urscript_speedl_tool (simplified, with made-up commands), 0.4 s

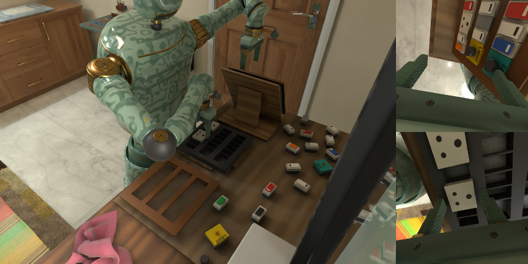R 5 667 809, 0 100 0, 81 0 -59, 57. L 214 490 1047, 0 100 0, -59 0 -80, 110. Base. Camera 740, -1 64 77, 100 1 0

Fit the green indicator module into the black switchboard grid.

right: speedl(in_tool([-0.146, 0.150, -0.059, 0.00, 0.00, -1.00]), a=5)
right: rq_move(123)
left: speedl(in_tool([0.000, 0.000, 0.000, 0.00, 0.00, 0.00]), a=5)
left: rq_move(0)
set_base([0.000, 0.000, 0.000])
